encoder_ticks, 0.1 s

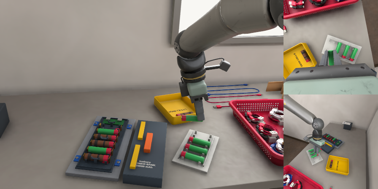R joints 12 48 -60 99 31 66 110, 304 -412 915, -25 5 -97, 19 98 0, 16. Torso joints 489. Camera 604 216 1301, -17 -89 -43, -98 17 3
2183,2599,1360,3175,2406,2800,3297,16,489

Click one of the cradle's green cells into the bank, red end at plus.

2180,2593,1382,3158,2383,2780,3229,0,489
